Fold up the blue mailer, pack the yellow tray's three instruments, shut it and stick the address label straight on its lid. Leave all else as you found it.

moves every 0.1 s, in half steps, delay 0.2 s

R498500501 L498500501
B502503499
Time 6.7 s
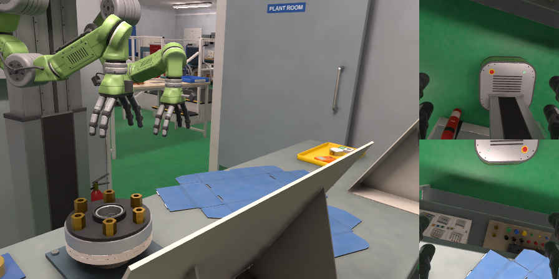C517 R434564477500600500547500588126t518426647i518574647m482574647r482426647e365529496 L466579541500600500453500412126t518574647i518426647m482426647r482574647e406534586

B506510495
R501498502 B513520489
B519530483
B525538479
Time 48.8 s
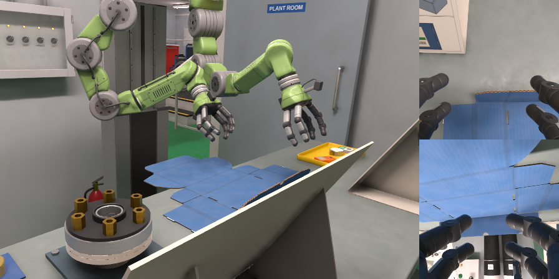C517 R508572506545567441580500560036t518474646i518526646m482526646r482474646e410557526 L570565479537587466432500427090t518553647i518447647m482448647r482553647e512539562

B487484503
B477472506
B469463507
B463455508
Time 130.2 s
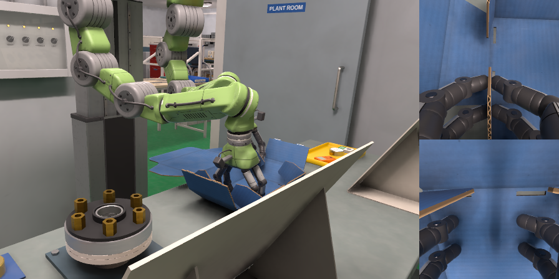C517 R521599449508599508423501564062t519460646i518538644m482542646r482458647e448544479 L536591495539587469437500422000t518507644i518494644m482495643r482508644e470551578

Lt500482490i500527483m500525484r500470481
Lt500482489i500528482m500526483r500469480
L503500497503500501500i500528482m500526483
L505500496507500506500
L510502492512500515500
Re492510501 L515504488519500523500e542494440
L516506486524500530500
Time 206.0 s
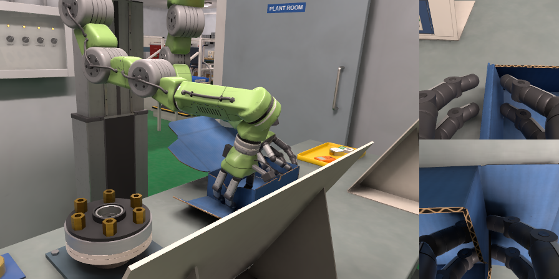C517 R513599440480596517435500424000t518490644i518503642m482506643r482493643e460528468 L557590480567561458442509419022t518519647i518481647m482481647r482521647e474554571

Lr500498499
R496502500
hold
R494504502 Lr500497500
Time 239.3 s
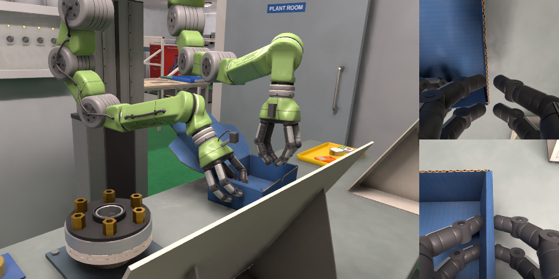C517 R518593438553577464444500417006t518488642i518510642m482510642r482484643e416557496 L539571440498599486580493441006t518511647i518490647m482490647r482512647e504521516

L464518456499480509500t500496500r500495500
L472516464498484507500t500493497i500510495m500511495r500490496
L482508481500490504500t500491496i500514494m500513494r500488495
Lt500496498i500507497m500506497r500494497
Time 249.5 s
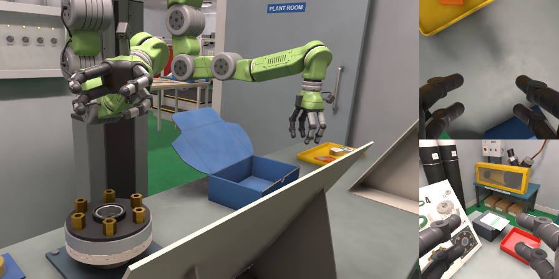C517 R457528378491526404400500509060t519462647i518537647m482537646r482462646e419552487 L576573509499600500533500406057t519536646i518464647m482463647r482537647e512522550

B504542495
B504550495
B504555494
B504554494
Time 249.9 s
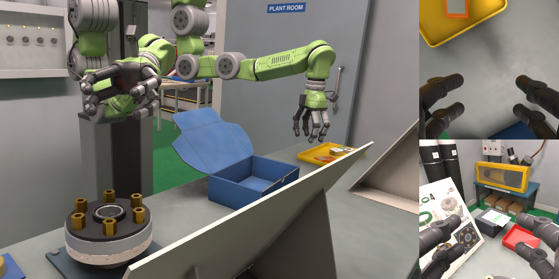C517 R462529383490526404401500510060t519462647i518537647m482537646r482462646e426552495 L582572514500600500532500405057t519536646i518464647m482463647r482537647e519522557

B504548495
B503538496
B502524498
hold
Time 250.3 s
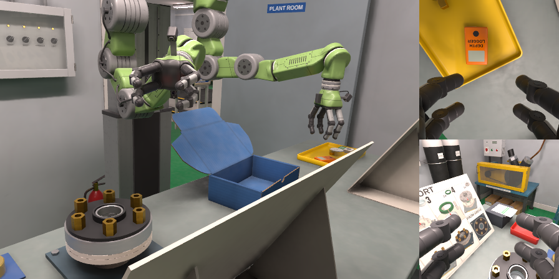C517 R477528401488525404401499512060t519462647i518537647m482537646r482462646e441552510 L599573529499600499531499405057t519536646i518464647m482463647r482537647e535522571

hold
L492496496
hold
hold
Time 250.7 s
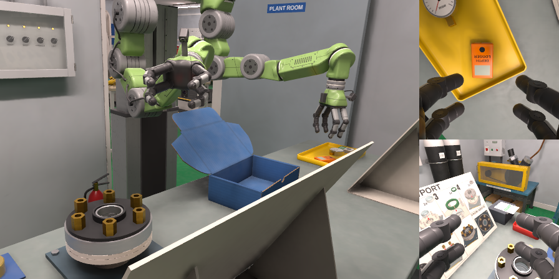C517 R480528404488525404401500512060t519462647i518537647m482537646r482462646e445552514 L603573532499600499531500405057t519536646i518464647m482463647r482537647e539522574

hold
hold
hold
hold
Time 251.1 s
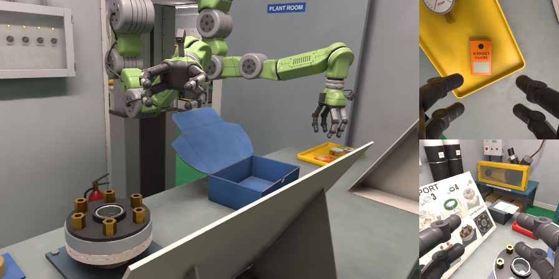C517 R480528403488526404401500512060t519462647i518537647m482537646r482462646e445552514 L602573532500600500531500405057t519536646i518464647m482463647r482537647e539522574

hold
L496502501
L500518506
L504540511500498500500
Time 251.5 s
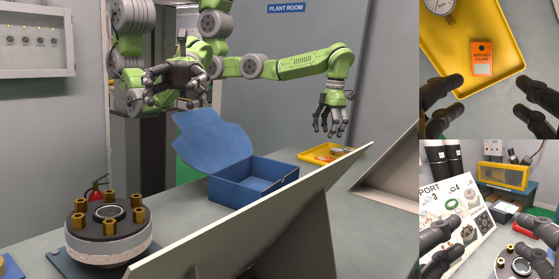C517 R480528404488526404401500512060t519462647i518537647m482537646r482462646e445552514 L603573532499600500531500405057t519536646i518464647m482463647r482537647e539522574

L506562517
L506574517499498498500
L504574518
L503566514501498497500
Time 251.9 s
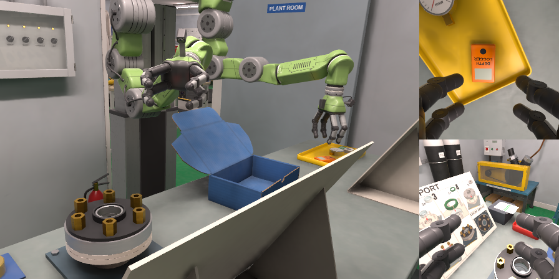C517 R480528404488526404401500512060t519462647i518537647m482537646r482462646e445552514 L603580533499600500531500405057t519536646i518464647m482463647r482537647e539526575

L501554508
L500542504i500501500m500501500r500499500
L501524502t500496500i500506499m500506499r500494499
L500512500t500499500i500501500m500502500r500498500
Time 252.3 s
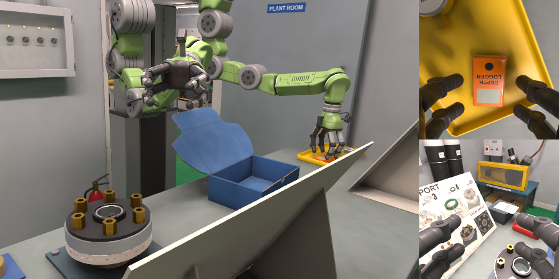C517 R480528404488526404401500512060t519462647i518537647m482537646r482462646e445552514 L604595536500600501532501405057t519536646i518464647m482463647r482537647e539533576

hold
Li500498500
Lm500499500r500501500
Lt500498500i500502500m500502500r500498500
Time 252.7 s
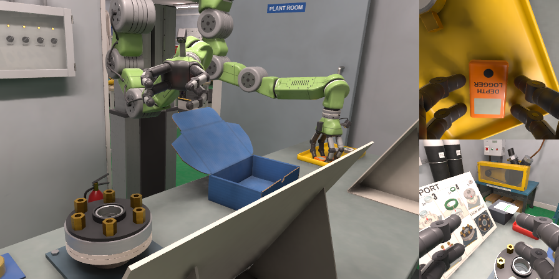C517 R480528404488526404401500512060t519462647i518537647m482537646r482462646e445552514 L605598536500600500532500405053t519535646i518466647m482466646r482534646e539535577

Li500505500m500505500r500496500
Lt500493499i500512498m500512498r500488498
Lt500499500i500502500m500502500r500498500
Lt500499500i500500501m500499500r500500501
Lt500499501i500497501r500502501
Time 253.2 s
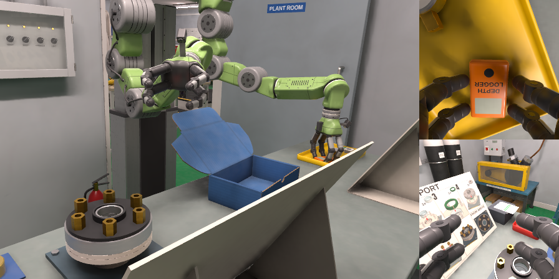C517 R480528404488526404401500512060t519462647i518537647m482537646r482462646e445552514 L605598536500600500532500405042t519531646i518472646m482472646r482528646e539535577

Li500502500m500502500r500498500
Lt500499500i500504499r500496499
Lt500493498i500513497m500512498r500488497
Lt500498500i500502500m500502500r500498500
Lt500494499i500507498m500507498r500492498
Lt500491498i500512497m500512497r500486497
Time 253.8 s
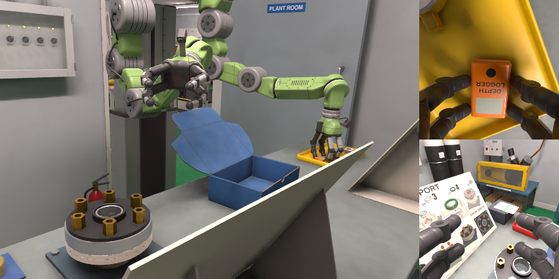C517 R480528404488526404401500512060t519462647i518537647m482537646r482462646e445552514 L605598536500600500532500405039t519529646i518474646m482473646r482527646e539535577

Lt500488497i500516495m500516495r500483495
Lt500484495i500523492m500523492r500477492
Lt500484495i500524492m500524492r500476492
hold
hold
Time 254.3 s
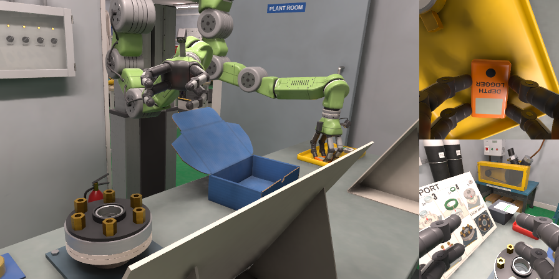C517 R480528404488526404401500512060t519462647i518537647m482537646r482462646e445552514 L605598536500600500532500405036t519527646i518475646m482474646r482526646e539535577

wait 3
L497478503
L497454503
L498430501
L498418501
L494416496
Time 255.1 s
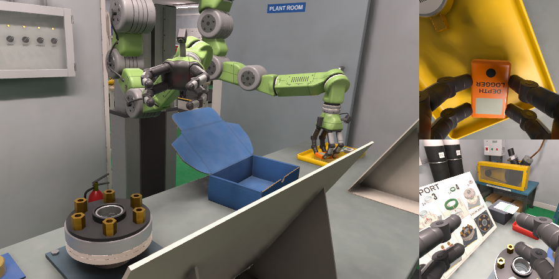C517 R480528404488525404401500512060t519462647i518537647m482537646r482462646e445552514 L605592536501600500532500405036t519527646i518475646m482474646r482526646e538533577

L488428492
L473448480501508502500
L458468469503516501500
L439484450504524500500
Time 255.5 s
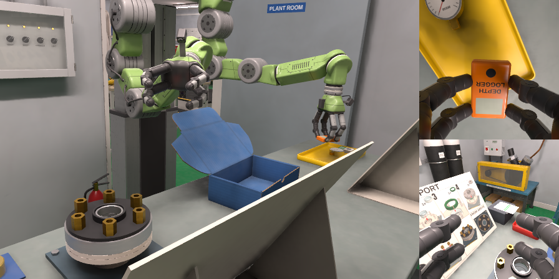C517 R480528404488525404401500512060t519462647i518537647m482537646r482462646e445552514 L603577535501600500532500405036t519527646i518475646m482474646r482526646e538527576

L422490435504530500500
L410494425504534500500
L406496424504534500500
L403498423504534500500
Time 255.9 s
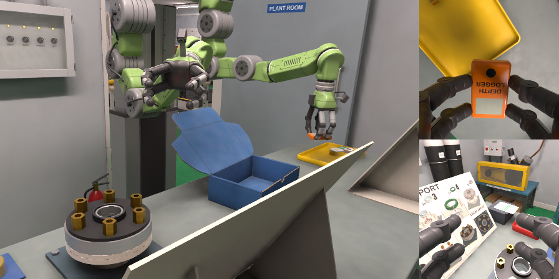C517 R480528404488525404401500512060t519462647i518537647m482537646r482462646e445552514 L590574524501600503514502401036t519527646i518475646m482474646r482526646e533524573

L405496422504534500500
L407494423504534500500
L407496423503534501500
Re502502499 L406496424503534501500e471482457
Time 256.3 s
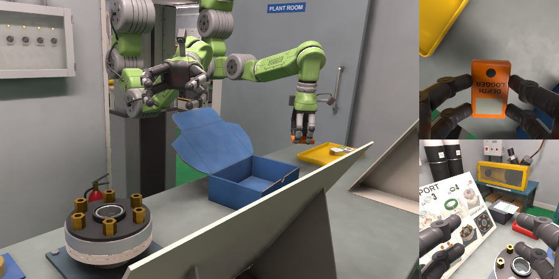C517 R480528404488526404401500512060t519462647i518537647m482537646r482462646e445552514 L571573507503600506490506401036t519527646i518475646m482474646r482526646e526523566

L406496424503534501500
L406494424504534499500
L407494423502534499500
L414496430502532499500
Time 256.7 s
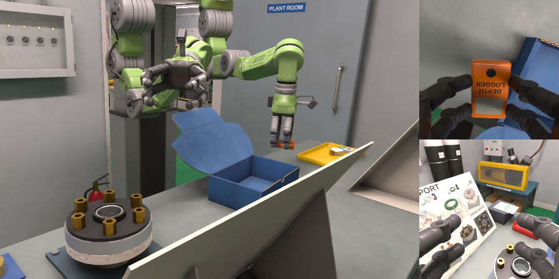C517 R480528404488526404401500512060t519462647i518537647m482537646r482462646e445552514 L552573491504600509466510406036t519527646i518475646m482474646r482526646e519520558

Re501498497 L424500439503530501500e474498448
L443510455500522500500
L462524472500514500500
L481546488498506501500
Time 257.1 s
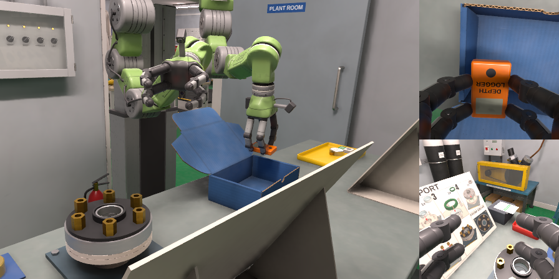C517 R480528403488526404401500512060t519462647i518537647m482537646r482462646e445552514 L535573476507599511446513417036t519527646i518475646m482474646r482526646e513517546

L492564496
L498574501498500501500
L501572502
L501556502
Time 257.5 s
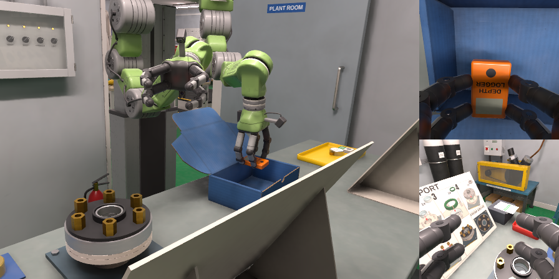C517 R480528404488526404401500512060t519462647i518537647m482537646r482462646e445552514 L531583473507599511443513419036t519527646i518475646m482474646r482526646e511522543

L501540504
L501530504
L500526504
L501518504
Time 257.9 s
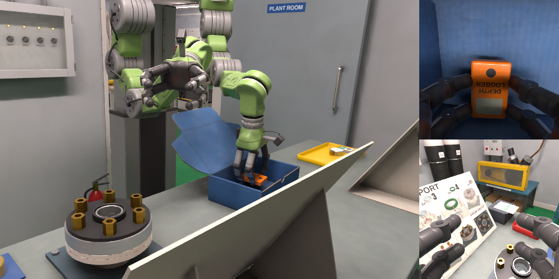C517 R480528403488526404401500512060t519462647i518537647m482537646r482462646e445552514 L531594473507599511443513419036t519527646i518475646m482474646r482526646e511528542

L501512504t500485496i500521493m500521494r500478493
Lt500487496i500518494m500518495r500481494
Lt500491498i500513497m500513497r500487497
Lt500497499i500505499m500505499r500495499
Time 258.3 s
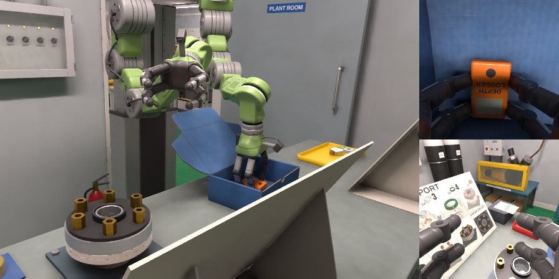C517 R480528403488526404401500512060t519462647i518537647m482537646r482462646e445552514 L531598473507599510443513419036t519527646i518475646m482474646r482526646e511530543

Lt500501500i500499500m500500499r500501500
Lt500501500m500499500r500501500
Lt500502500i500499500m500499500r500502500
L499500503t500502500i500499500m500499500r500502500
